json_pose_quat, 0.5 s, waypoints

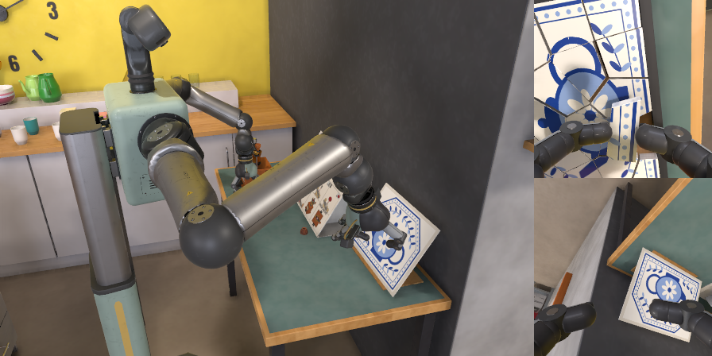R 465 -481 343, 45 14 -88, -47 88 -10, 41, tips 0 -30 130, 23 100 132, 0 28 131, -23 102 129. L 451 376 56, -1 -7 -100, -94 35 -1, 17, tips 0 19 129, 23 -103 128, 0 -16 131, -23 -103 129. Base. Camera -64 -1133 903, 33 83 -44, 92 -38 -3
{"right": {"position": [0.465, -0.481, 0.343], "rotation": [0.242, -0.249, 0.938, 0.010], "gripper": 0.041, "thumb": [0.000, -0.030, 0.130], "index": [0.023, 0.100, 0.132], "middle": [0.000, 0.028, 0.131], "ring": [-0.023, 0.102, 0.129]}, "left": {"position": [0.451, 0.376, 0.056], "rotation": [0.026, 0.569, -0.822, 0.026], "gripper": 0.017, "thumb": [0.000, 0.019, 0.129], "index": [0.023, -0.103, 0.128], "middle": [0.000, -0.016, 0.131], "ring": [-0.023, -0.103, 0.129]}, "base": [0.000, 0.000, 0.000]}

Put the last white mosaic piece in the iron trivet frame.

{"right": {"position": [0.466, -0.481, 0.342], "index": [0.023, 0.103, 0.128], "ring": [-0.023, 0.103, 0.129]}, "left": {"position": [0.438, 0.409, 0.044], "rotation": [0.031, 0.649, -0.759, 0.023], "gripper": 0.003, "thumb": [0.000, 0.010, 0.125], "index": [0.023, -0.104, 0.128], "middle": [0.000, -0.004, 0.125], "ring": [-0.023, -0.106, 0.126]}}
